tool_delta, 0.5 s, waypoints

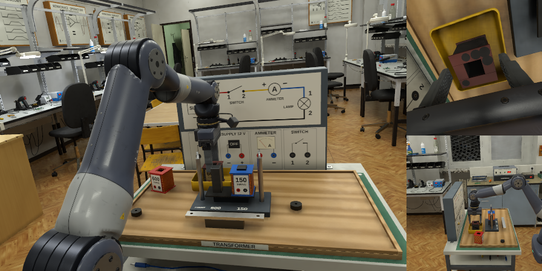R -6 348 898, 0 100 0, -24 0 -97, 75. Camera 1294, -3 27 96, 99 10 0

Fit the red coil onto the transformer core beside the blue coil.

R419517452500500517509
